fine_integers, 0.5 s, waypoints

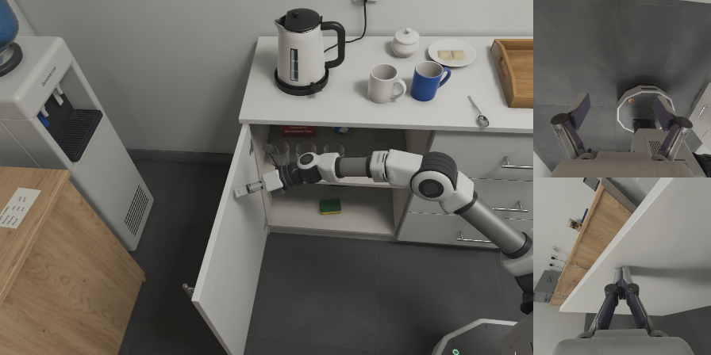R 861 -397 741, 92 23 -31, -10 -63 -77, 0. L 563 248 780, 0 0 -100, 0 -100 0, 96. Camera 612 232 1672, 15 -59 -80, -99 -13 -9
86091,-39724,74114,-19904,7196,-12821,0,56317,24751,77977,-31401,1,24,9600

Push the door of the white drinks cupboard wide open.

90550,-40320,74109,-17929,7801,-14644,0,56290,24740,77993,-31416,-1,16,9600
